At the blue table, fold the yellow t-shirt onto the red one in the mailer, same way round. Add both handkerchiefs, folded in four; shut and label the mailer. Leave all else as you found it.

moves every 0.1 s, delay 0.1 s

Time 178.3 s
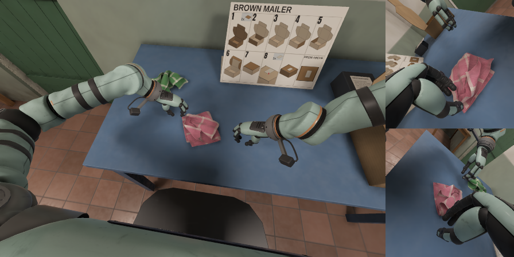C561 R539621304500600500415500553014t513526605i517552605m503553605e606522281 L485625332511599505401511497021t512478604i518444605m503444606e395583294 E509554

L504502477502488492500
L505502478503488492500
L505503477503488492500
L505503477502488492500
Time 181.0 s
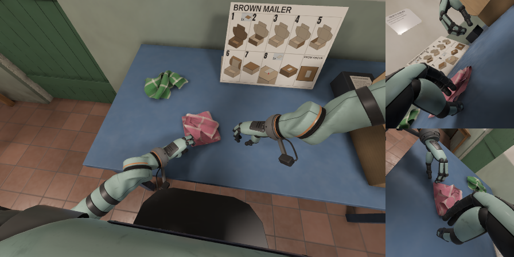C561 R539621304500600500415500553014t513526605i517552605m503553605e606522282 L495639307540584537438554443021t512478604i518444605m503444606e407619232 E509554

L503500503
L504499503
L505499504
L505499504500499500500
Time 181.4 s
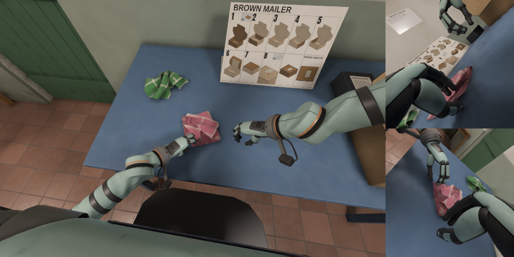C561 R539621304500600500415500553014t513526605i517552605m503553605e606522282 L497640309540584537438555443021t512478604i518444605m503444606e408620233 E509554

L505499504
L505499504
L504499503t501501501
L504499503
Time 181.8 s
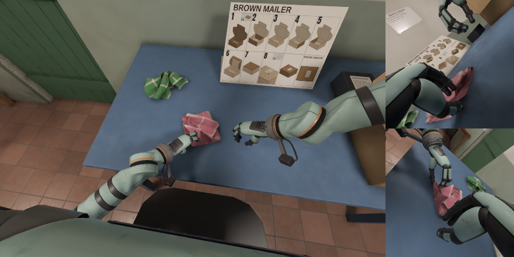C561 R539621304500600500415500553014t513526605i517552605m503553605e606522282 L499640311540584537439555443021t512477604i518444605m503444606e411622235 E509554

L503499502
L502499501t500502500
L501499501
hold
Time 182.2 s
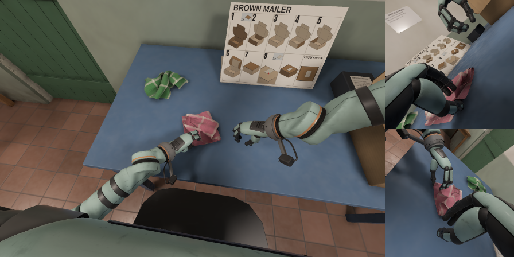C561 R539621304500600500415500553014t513526605i517552605m503553605e606522282 L500640312540584537439554443021t513477605i518444605m503444606e412622236 E509554

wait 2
Lt499496500i500505500m500506500
Lt499495500
Li500506500m500506500
Lt500495500i500506500m500506499
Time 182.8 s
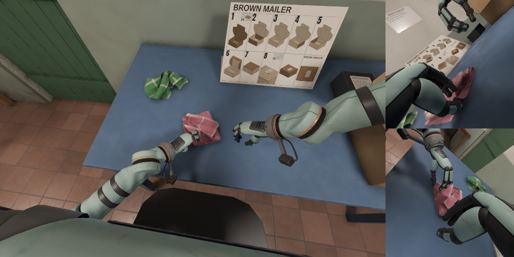C561 R539621304500600500415500553014t513526605i517552605m503553605e606522282 L500640312540584537439554443015t513475605i518447606m503448606e412622236 E509554

Lt500496500i500506500m500506500
Lt500495500i500506500m500506500
Lt500495500i500506500m500505500
Lt500495500i500506499m500506499
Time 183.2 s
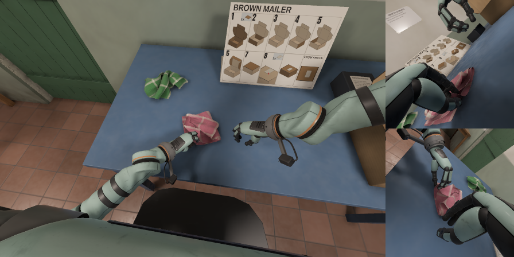C561 R539621304500600500415500553014t513526605i517552605m503553605e606522282 L500640312540584537439555443003t513470605i518453606m503455606e412622236 E509554

Lt500495500i500507498m500506499
Lt500495500m500505500
Lt500493499
Lt501493498i499502499m500503498
Lt501488496i499506498m501505497
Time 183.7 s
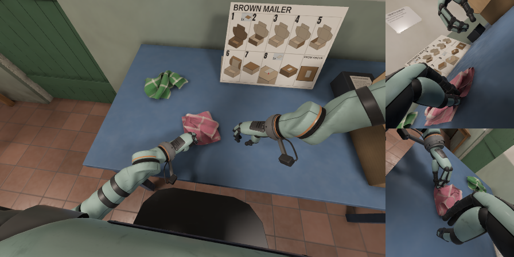C561 R539621304500600500415500553014t513526605i517552605m503553605e606522282 L500640312540584537439555443000t513467606i518458605m503459606e412622236 E509554

Lt501485495i499508497m501506497
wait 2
Lt501486495i498509497
R500498499500501501500t500497500i500504500m500503500 L500496499
R502496499499503503500 L501491500
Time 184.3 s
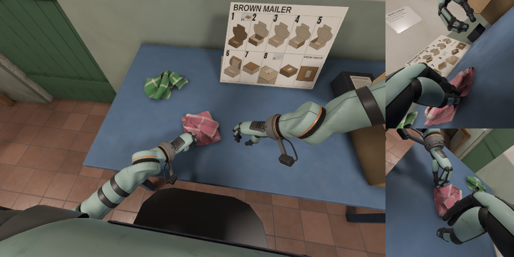C561 R539621304500600500416500554014t513526605i517552605m503553605e606522282 L500640312540584537439555443000t513466605i519459605m503460606e412622236 E509554

R504495499499505506500 L501486502t501485495
R504495499498507508500 L501482503
R505494499497508509500 L501479504
R505494499497509509500 L501478504
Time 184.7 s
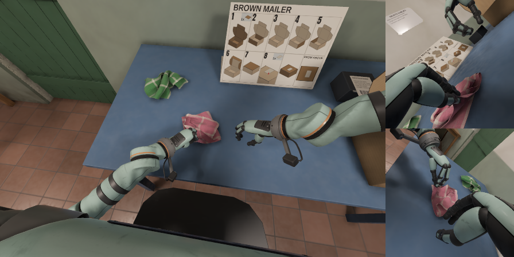C561 R540620304490599497421494561020t512523605i518556605m503556605e612525277 L501633313540584537439555443000t513466605i519459605m503460607e413623238 E509554

R505494499497509509500 L501478504
R505494499497508509500 L501479504
R504494499497508509500 L501478504
R504494499497509509500 L501477504
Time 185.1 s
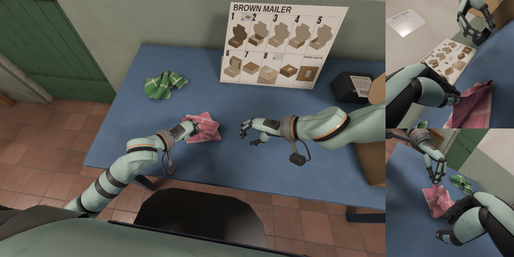C561 R542617304476597495431487571020t512523605i518556605m503556605e620530269 L501624316540584537439554443000t513466606i519459605m503460607e414623243 E509554

R504494500497509509500 L501476504500501500500
R503494500497508509500 L501476505
R503493500498508510500 L501475505499501500500
R503493500498509510500 L501474505499501500500
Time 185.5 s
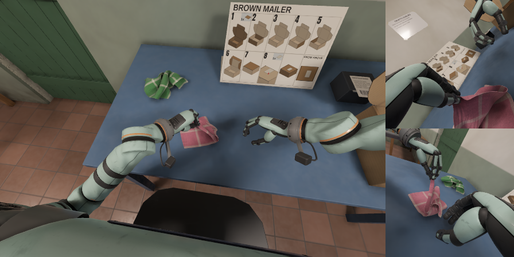C561 R543615304462592494443482580020t512523605i518556605m503556605e626536262 L502614318540584536438554443000t513466606i519459605m503460607e416623251 E509554

R503493500497509509500 L502473505500502501500
R502493500497508509500 L502473506
R502493501497508509500 L501474506500501500500
R503493500497509509500 L501474506499501500500
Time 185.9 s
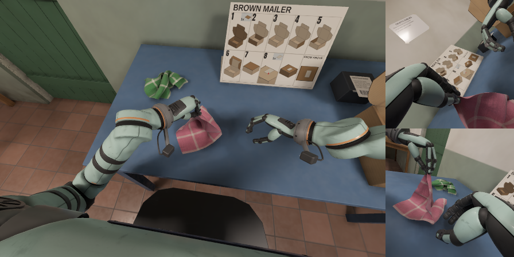C561 R544612305448586496457478588020t512523605i518556605m503556605e630542254 L503603321540585535436553444000t513466606i519459605m503460607e418622262 E509554

R502493500497509509500 L501473506499502501500
R503493500498508509500 L501473505
R503493500498508509500 L501474505500501500500
R502494500497509509500 L501474505500501500500
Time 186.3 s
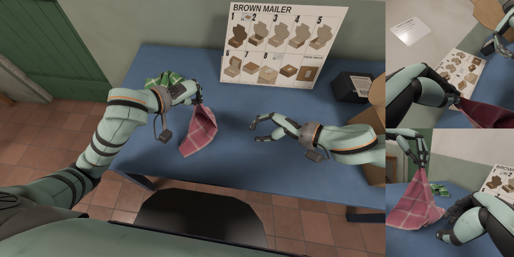C561 R546609305437578500472478593020t512523605i518556605m503556605e633548246 L504592323540586533434552445000t513466606i519459605m503460607e421617275 E509554

R502494500497509509500 L501474506500501501500
R502493500497509510500 L501473506499502501500
R501493500497508510500 L501473505
R501494500498508509500 L501474504500501500500e507482523
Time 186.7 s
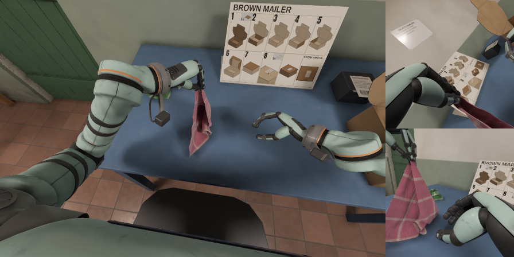C561 R547607306427568505489480597020t512523605i518556605m503556605e634554239 L504580326540586531432550446000t513466605i519459605m503460607e423610288 E509554

R501494499498509509500 L501474504500502500500e506482521
R500495499497509509500 L500474503500502500500e504480521
R500495500497509509500e499513491 L500474502500502500500e502480519
R499495500497508509500 L500475502500502500500e502480518
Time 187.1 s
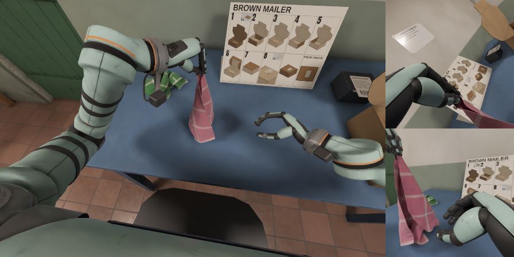C561 R547605306419557513504484599020t512523605i518556605m503556605e635561233 L505569328540587530431550448000t513466605i519459605m503460607e425602298 E509554

R499496499497508509500 L500475501500502500500
R499496499497509509500 L500475501500502500500
R499495499498509509500 L500474501501502499500
R499496499498508509500e495523487 L500474501501502499500
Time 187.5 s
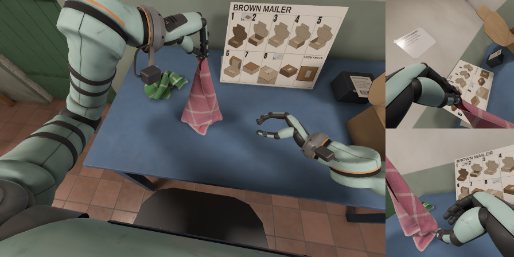C561 R547603307414546522519490598020t512523605i518556605m503556605e634567229 L506559329541587528429550450000t513466605i518460605m503460607e426591306 E509554

R499496499497508509500e494523487 L499476501500502500500
R499495499497508508500e493522488 L499477501500502500500
R499496499498507507500 L500481501
R499497499499505505500 L500486501500501500500
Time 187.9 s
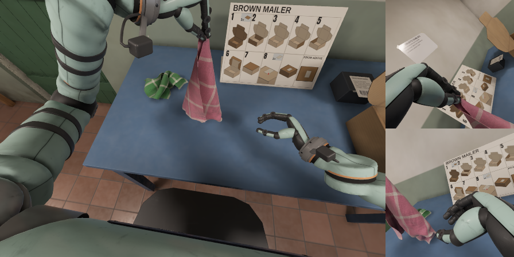C561 R547601307412536530532498595020t512523605i518556605m503556605e632576223 L506549330542587527428550452000t513466605i518460605m503460607e426582312 E509554

R499498499499503503500 L499490500
hold
hold
hold
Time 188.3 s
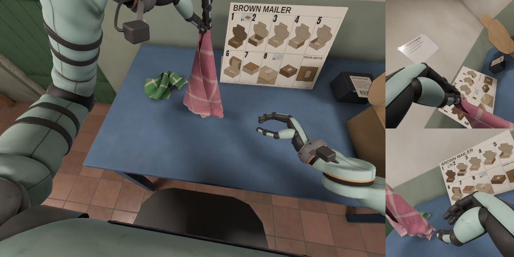C561 R547601307412533533535500594020t512523605i518556605m503556605e630580221 L506546331542587527427550453000t513466605i518460605m503460607e427578314 E509554

hold
hold
hold
hold
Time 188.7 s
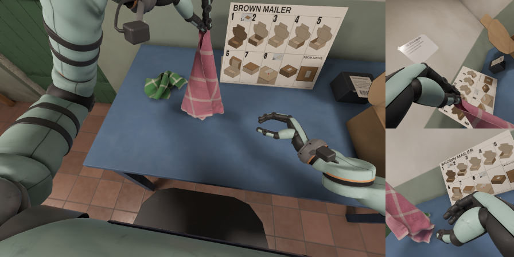C561 R547601307412533533535500594020t512523605i518556605m503556605e630580221 L506546331542587527427550453000t513466605i518460605m503460607e427578313 E509554

R498498499 L499499498
L498499498
hold
hold
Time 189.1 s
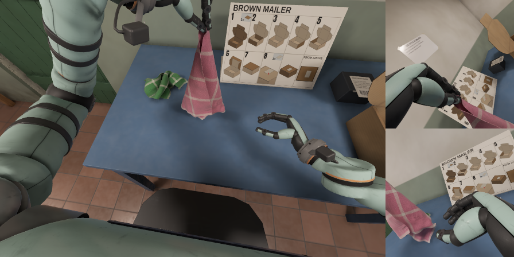C561 R547601307412533533535500594020t512523605i518556605m503556605e630580221 L506546330542587527427550453000t513466605i518460605m503460607e426578313 E509554

hold
hold
hold
hold
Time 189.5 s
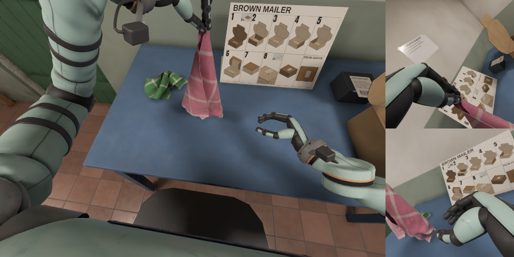C561 R547601307412533533535500594020t512523605i518556605m503556605e630580221 L506546330542587527427550453000t513466605i518460605m503460607e426578313 E509554

hold
hold
hold
hold
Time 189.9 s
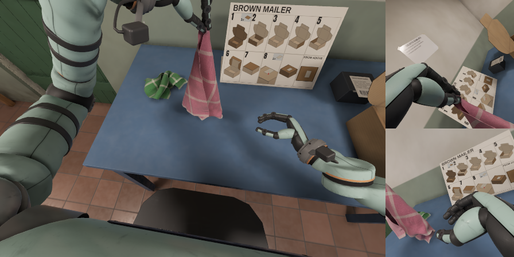C561 R547601307412533533535500594020t512523605i518556605m503556605e630580221 L506546330542587527427550453000t513466605i518460605m503460607e426578313 E509554

hold
hold
hold
hold
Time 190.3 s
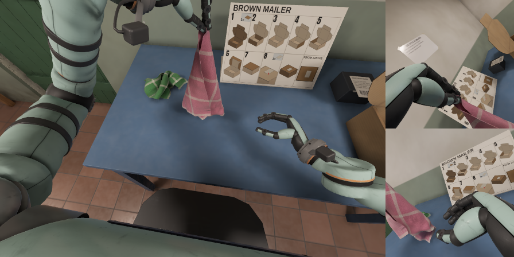C561 R547601307412533533535500594020t512523605i518556605m503556605e630580221 L506546330542587527427550453000t513466605i518460605m503460607e426578313 E509554

hold
hold
hold
hold
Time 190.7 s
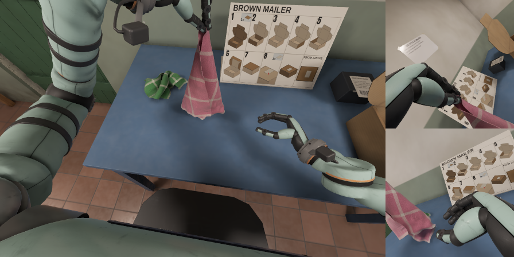C561 R547601307412533533535500594020t512523605i518556605m503556605e630580221 L506546330542587527427550453000t513466605i518460605m503460607e426578313 E509554

hold
hold
hold
hold
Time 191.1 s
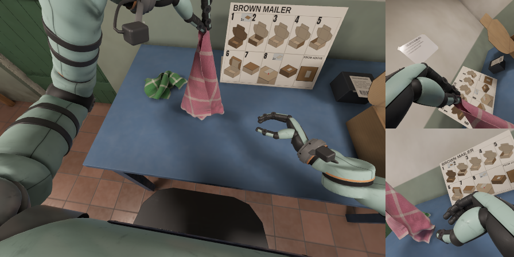C561 R547601307412533533535500594020t512523605i518556605m503556605e630580221 L506546330542587527427550453000t513466605i518460605m503460607e426578313 E509554

hold
hold
hold
hold
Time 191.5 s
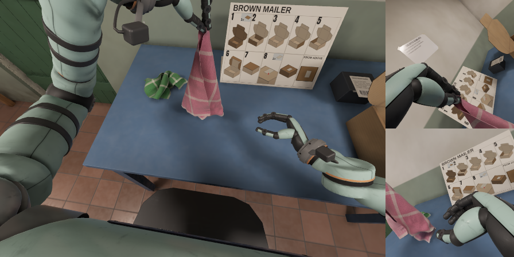C561 R547601307412533533535500594020t512523605i518556605m503556605e630580221 L506546330542587527427550453000t513466605i518460605m503460607e426578313 E509554

hold
hold
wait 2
R493498500
R487498501
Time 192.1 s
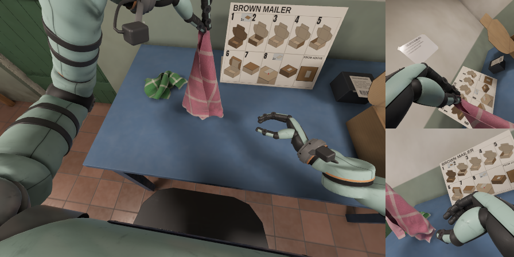C561 R546601307412533533535500594020t512523605i518556605m503556605e630580221 L506546330542587527427550453000t513466605i518460605m503460607e426578313 E509554

R481498501
R477497502
R475497503
R475498502e483529515
